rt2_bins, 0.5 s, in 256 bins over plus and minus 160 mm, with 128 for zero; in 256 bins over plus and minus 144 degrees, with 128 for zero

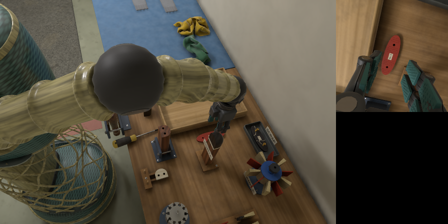R 797 -32 114, 0 0 -100, 26 -97 0, 49. Base. Camera 549 -521 983, 5 53 -85, 100 -2 5

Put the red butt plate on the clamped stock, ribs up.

0 126 128 110 128 128 128 143 128 128 128
